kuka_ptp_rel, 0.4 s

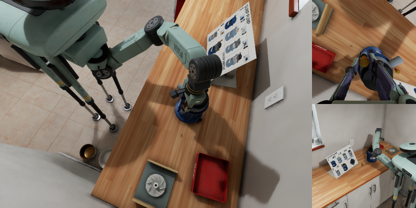R joints -42 122 74 77 61 110 94, 728 -38 218, 1 0 -100, -65 76 -1, 25. Torso joints 618. Base. Camera 723 -331 798, -18 37 -91, 88 47 2

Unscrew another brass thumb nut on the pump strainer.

PTP_REL {A1 0.00, A2 0.16, A3 0.05, A4 0.02, A5 -0.01, A6 0.12, A7 -49.67}
GRIP(20.5)
